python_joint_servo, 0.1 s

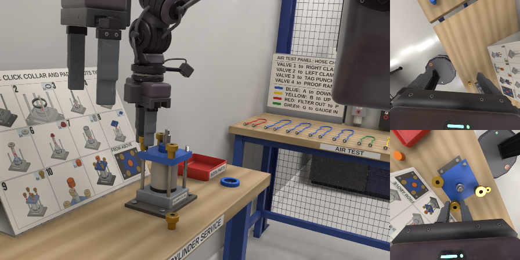R joints 112 6 -129 86 -55 24 -74, 513 -31 144, 0 0 -100, -90 44 0, 23. L joints 141 60 -128 124 -84 23 27, 392 273 287, 0 0 -100, 86 -50 0, 110. Torso joints 786. Base. Camera 26 678 358, 45 -87 -21, -88 -48 8
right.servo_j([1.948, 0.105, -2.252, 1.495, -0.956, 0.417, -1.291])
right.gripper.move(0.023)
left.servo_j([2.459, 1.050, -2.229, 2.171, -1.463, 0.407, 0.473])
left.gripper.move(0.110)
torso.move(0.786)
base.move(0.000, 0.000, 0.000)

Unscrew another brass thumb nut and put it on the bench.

right.servo_j([1.953, 0.107, -2.249, 1.501, -0.960, 0.418, -1.761])
right.gripper.move(0.000)
left.servo_j([2.460, 1.051, -2.228, 2.172, -1.464, 0.408, 0.474])
